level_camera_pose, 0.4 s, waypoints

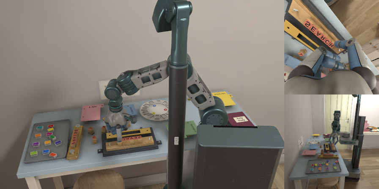R -143 835 1017, -2 100 7, -98 0 -18, 0, tips 0 23 128, 24 0 158, 0 -17 94, -24 0 158. Base. Camera 920, -2 52 86, 100 4 0
R464709504498600507402500482000t500500500i500500500m500500500r500500500 B500500500

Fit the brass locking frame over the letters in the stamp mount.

R465707507498600506403500474063t500430529i524500500m500555561r476500500
